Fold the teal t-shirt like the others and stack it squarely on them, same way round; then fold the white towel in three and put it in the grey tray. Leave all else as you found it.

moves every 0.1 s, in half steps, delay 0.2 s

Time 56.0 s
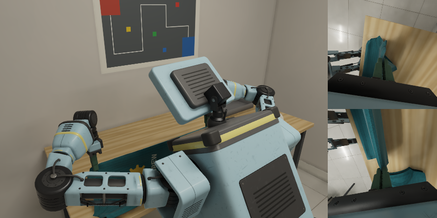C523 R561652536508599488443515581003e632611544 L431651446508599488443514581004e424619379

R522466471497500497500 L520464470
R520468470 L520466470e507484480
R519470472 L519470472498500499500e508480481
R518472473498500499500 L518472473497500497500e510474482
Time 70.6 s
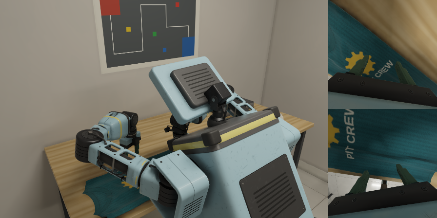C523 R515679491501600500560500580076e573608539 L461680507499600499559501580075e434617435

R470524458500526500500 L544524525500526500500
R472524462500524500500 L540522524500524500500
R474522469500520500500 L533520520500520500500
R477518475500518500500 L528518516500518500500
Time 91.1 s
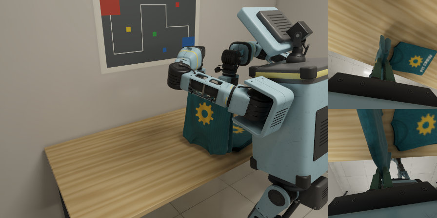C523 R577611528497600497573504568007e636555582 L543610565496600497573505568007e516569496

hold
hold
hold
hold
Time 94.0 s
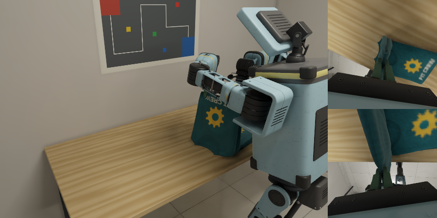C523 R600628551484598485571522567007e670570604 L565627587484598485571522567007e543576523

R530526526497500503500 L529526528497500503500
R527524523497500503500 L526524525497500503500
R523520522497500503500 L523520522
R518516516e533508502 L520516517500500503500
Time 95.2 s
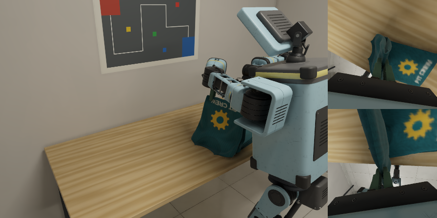C523 R609636558481597482571526566007e685577607 L574635595481597482570526566007e561581532

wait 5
R498500499 L498500499
R497500497 L497500497 B500499500
R495500496 L495500496 B500497500
R494500495 L494500495 B501496499
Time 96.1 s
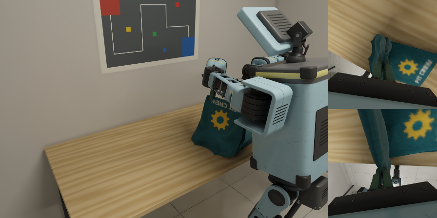C523 R608636558481597482571526566007e685577607 L574635595481597482570526566007e560581531

R494500495 L494500495 B501496499
R491500495 L490500494 B501495499
R489498491 L488500490 B501494499
R488498490 L489498488 B501493499
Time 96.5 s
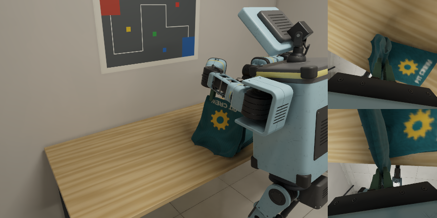C523 R608636558481597482571526566007e684577608 L574635595481597482571526566007e559581532

R488500490500498500500 L488498490 B501493499
R486500488 L486500488 B501492499
R485500487 L483500486500498500500 B501491499
R483500486 L482500484e475492489 B501490498
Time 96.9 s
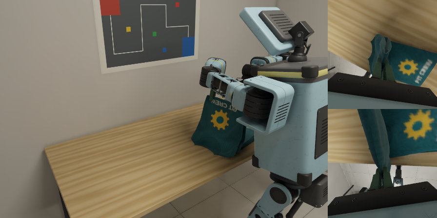C523 R608636558481597482570526566007e683577610 L574635595481597483571526566007e556581533

R483500486 L482500484 B501489498
R482498484499498502500 L482500484 B501488498
R480500483 L480500483 B502488498
R480500483 L479500482498498499500 B502488498
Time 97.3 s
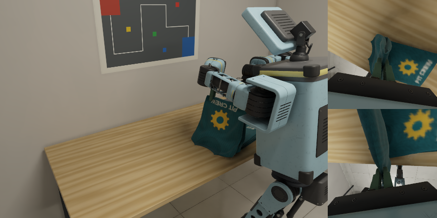C523 R608636558481597482570526566007e682577612 L574635595481597483571526566007e554580533

R479500482 L477500480 B502487498
R477500480 L477500478 B502486498
R479500479 L476498479499498502500 B502486498
R477500478500498500500 L476498479 B502486498
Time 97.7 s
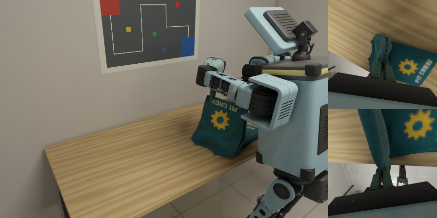C523 R608636558481597482571526566007e680577615 L574635595482597482571525566007e552580534

R474500478 L473500477 B502485497
R474500478 L471500475 B502484497
R476500479 L474500475500498500500e470492477 B502484498
R476498479499498502500 L476500476 B502484498
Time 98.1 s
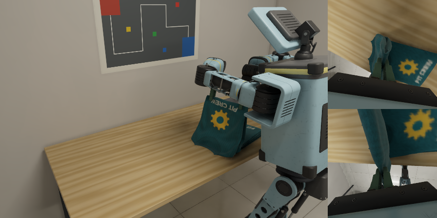C523 R608636558482597482571526566007e678577616 L574635595481597482571526566007e551580535

R473498477 L473500477 B502484497
R471500475e465492483 L471500475 B502484497
R473500477 L470500474500498500500 B502483497
R473500477502498501500 L470498474 B502483498
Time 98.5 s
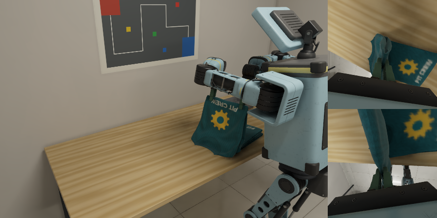C523 R608636558481597482571526566007e677576618 L574635595481597482571526566007e551579535

R473500477 L474500475 B502483498
R473500477 L471500475 B502483497
R473500477 L471500475500498500500 B503483497
R473498477499498502500 L471500475 B503484497
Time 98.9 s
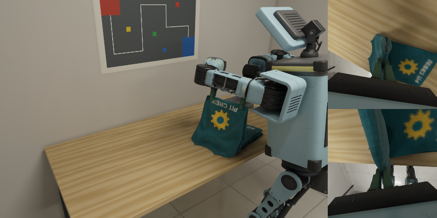C523 R608636558481597483571526566007e677576619 L574635595481597483571526566007e551579535

R473498477 L471500475497498500500 B502484497
R473500477 L472500474e480492475 B502484498
R474500475500498500500 L474498475 B502484498
R474500478 L473498477500498500500 B502484497
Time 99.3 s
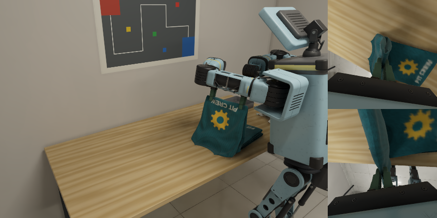C523 R608636558481596482570526566007e676576619 L574635595481597482570526566007e551578535

R474500478 L473500477 B502484497
R476500479 L473500477 B502484498
R476498479 L474500478 B502485498
R476498479499498502500 L477500478 B502486498
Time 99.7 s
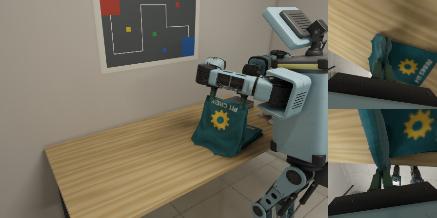C523 R608636558481597482571526566007e677577619 L574635595481597482570526566007e553578534

R477500480 L477500478500498500500 B502486498
R477500480 L476500479 B502487498
R479500482 L479500482 B502487498
R482500482500498500500 L479500482 B502488498
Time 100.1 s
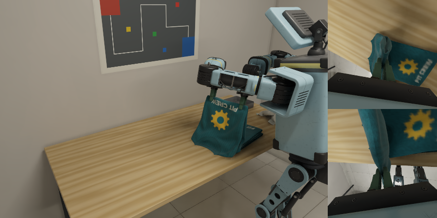C523 R608636559481596482570526566007e677577619 L574635595482597482570526566007e554578533

R483500483 L479500482 B501488498
R482500484 L480500483499498502500 B501489498
R483500486 L483498486 B501490498
R483498486 L485498487 B501491498
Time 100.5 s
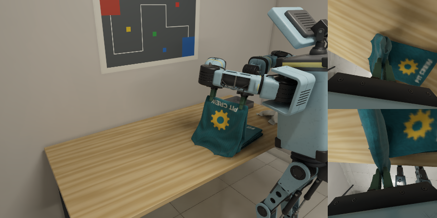C523 R609636558481597482570526566007e678578618 L574635595481596482570526566007e556579533

R485500487 L485500487 B501491499
R486500488 L486500488e493494484 B502492499
R489500491 L488500490e495494485 B501493499
R491500492 L489500491e496498486 B501494499
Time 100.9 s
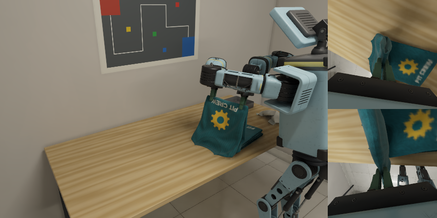C523 R609636558481597482571526566007e678578617 L574635595481596482570526566007e558578533

R491500492 L492500491500498500500e496498489 B501495499
R491500492500498500500 L492500493 B501495499
R494500495 L492500493 B500496499
R495498496 L495498496 B500497500
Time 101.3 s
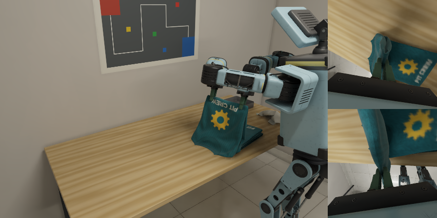C523 R609636559482597482570526566007e679578617 L574635596481597482570526566007e559578533

L497498497
R497500497 L497500497 B500499500
hold
hold
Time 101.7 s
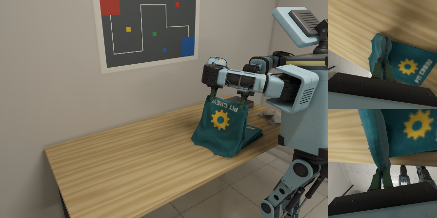C523 R609636558481597482570526566007e679578616 L574635595481597482570526566007e559578532

hold
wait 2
R506506505499500502500 L506508505
R514514512 L512514510499500502500
R518522518497500503500 L518522518497500503500
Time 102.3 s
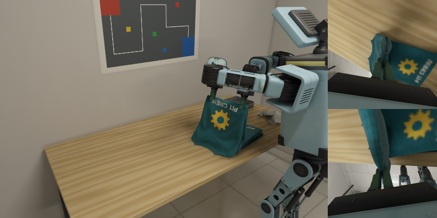C523 R609636558481597482570526566007e680578617 L574635595481597482570526566007e560578533

R521526521496500505500 L523528522496500505500
R528532526496500505500 L528534526496500505500
R532536527496500505500 L531536529497500503500
R532538530496500505500 L532538530497500503500
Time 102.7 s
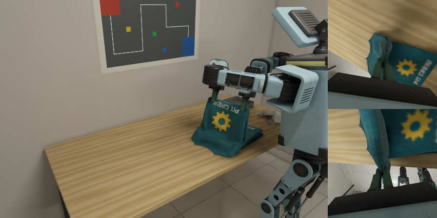C523 R613641563479596480570529565007e685582624 L579641600479596480570529565007e563581540

R532538530495500503500 L531538529496500505500
R532538530496500505500 L531538529496500505500
R532538530496500505500 L532538530496502505500
R532536527 L533538529496502505500
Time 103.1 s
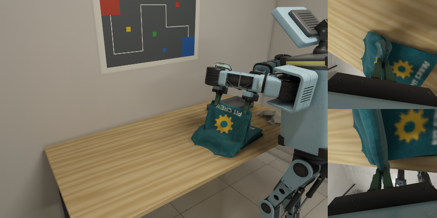C523 R621651570475594477569534564007e693587632 L586650607476594477569533565007e568586550

R533538529497500503500 L533538529498500506500e536516541
R531538529496500505500 L531538529e537516540
R532540530496500505500 L532538530497500503500e540520540
R533538529496500505500 L532538530496500505500
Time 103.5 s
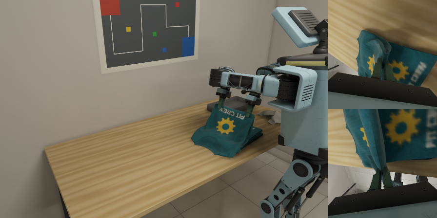C523 R628659577473593475568537563007e702592638 L593659614473593475568537564007e576590559

R533538529 L533540529
R532536530497500503500 L532538530497500503500
R532538530 L532538530
R532536530497498503500 L534536531499500502500
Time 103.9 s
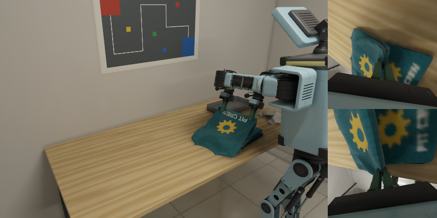C523 R634667583471592473567540563007e712598642 L600666620471592473567540563007e586596568

R533536529 L532536530500500503500
R529532528499500502500e535510509 L530534526
R524528524e529506506 L527528523
R521522518e525508505 L520522520499500502500
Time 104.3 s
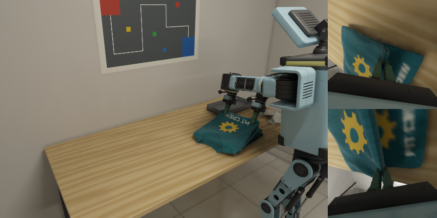C523 R642675590470591472566542562007e721602645 L607675626470591471566542562007e597602574

R517518514e520508504 L515516513
R509508508499500502500e510504503 L509508508
hold
L500500500
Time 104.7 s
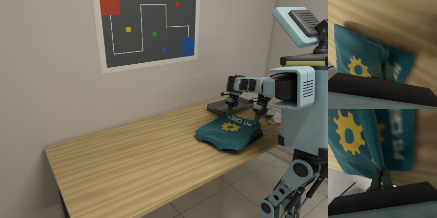C523 R646680593469591471566542562007e725603646 L611679630469590471566543562007e604605577

hold
R500500500
hold
hold
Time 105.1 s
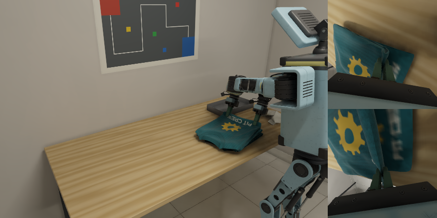C523 R646680593469591471566542562007e725603646 L611679630469591471566542562007e604605577

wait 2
R503502503 L505502504
R506504508 L509504508
R512506513 L514506512
R515508513 L514506515
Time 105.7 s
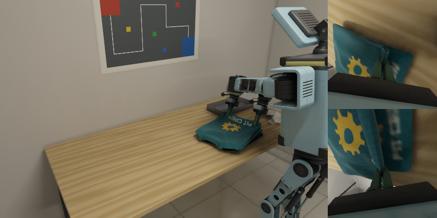C523 R647680595469591471566542562007e726603646 L612680631469591471566542562007e606605578

R515508513 L517508514500502500500
R515508516 L515508513
R517508514498500499500 L515508513
R515508513 L515508516
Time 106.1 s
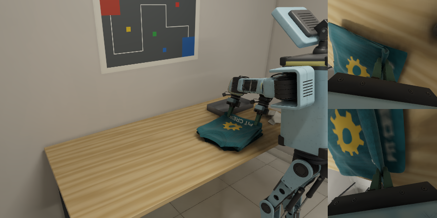C523 R650682598469591471566542562007e730603647 L616681634469591471566542562007e612607579

R514510515 L515508516
R515510513 L515508513
R514508512 L514508512
R509506508 L511506509
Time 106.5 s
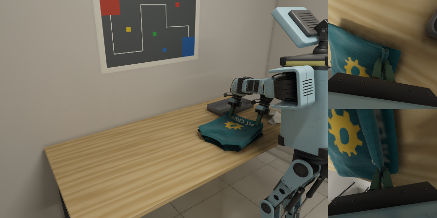C523 R653684601469591471566542562007e734604647 L619683637469591471566542562007e621609581

R505502504
R502500501
L499500502
hold
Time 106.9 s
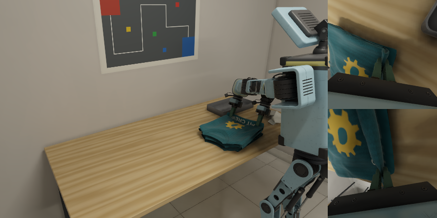C523 R654685602469591471566542562007e736604648 L620684638469591471567542561007e626610582

hold
hold
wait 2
R502500501500500500507 L500500500500500500507
R502500501500500500521 L500500500500500500521
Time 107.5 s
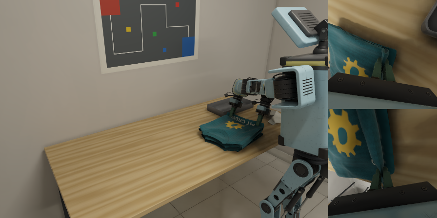C523 R654685602469591471566542562007e736604648 L620684638469591471566542562007e626610582

hold
R500502500502500501535 L500502500500498500514
hold
hold
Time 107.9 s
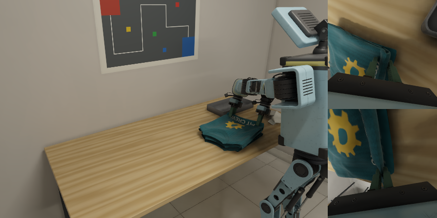C523 R654685602469591471566542562023e736604648 L620684639469591471566542562042e627611582

hold
R502498501 L502498501503500500500
R503496503503500497500 L503498503504500498500
R505494504504500495500 L502496504504500495500
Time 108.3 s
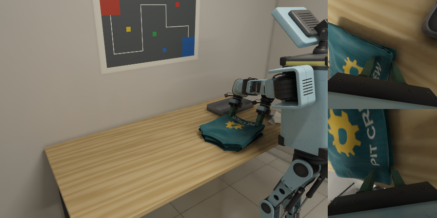C523 R655685602469591472566542562042e736604648 L620684639469591472566542562042e626610582

R505492504505500494500 L506490505505500494500
R508488507505500494500 L508486507505500494500
R508482507505500494500 L509482508505500494500
R509480508505500494500e495474503 L508480507505500494500
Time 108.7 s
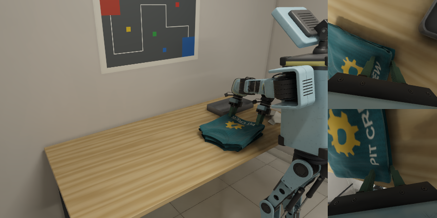C523 R656683603472593475568537563042e735602648 L621683640472593475567538564042e620608581

R508478507505500494500 L506478505505500494500
R503478505505500494506 L505478504505500494506
R503476503508500491500 L505478504508500491500e467478495
R503474503509500489509 L503474503509500489506e457476492
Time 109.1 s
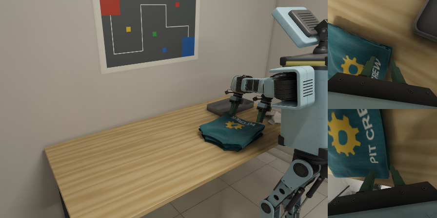C523 R657679604477595478569532565042e734597649 L623678641476595479569532565043e615605581

R502470501509500489500 L502468501509500489500e454478489
R503470503510500488506 L504470501509500487506e455482488
R502464504512500489500 L503462505510500488500
R503462503509500489500 L503462503509500489500
